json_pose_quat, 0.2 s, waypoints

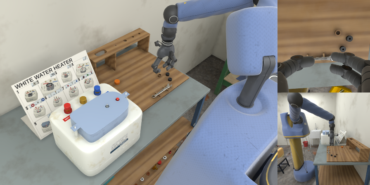R 665 -433 134, -1 1 -100, -8 -100 -1, 34, tips 0 -32 160, 15 25 159, -15 25 160. Base. Camera -84 528 1113, 50 -52 -70, -67 -74 7
{"arm": {"position": [0.665, -0.433, 0.134], "rotation": [0.004, -0.999, 0.040, 0.003], "gripper": 0.034, "thumb": [0.000, -0.032, 0.160], "index": [0.015, 0.025, 0.159], "middle": [-0.015, 0.025, 0.160]}, "base": [0.000, 0.000, 0.000]}

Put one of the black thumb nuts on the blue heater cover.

{"arm": {"position": [0.681, -0.479, 0.107], "rotation": [0.001, -1.000, -0.025, 0.001], "gripper": 0.031, "thumb": [0.000, -0.027, 0.158], "index": [0.015, 0.026, 0.161], "middle": [-0.015, 0.026, 0.160]}}
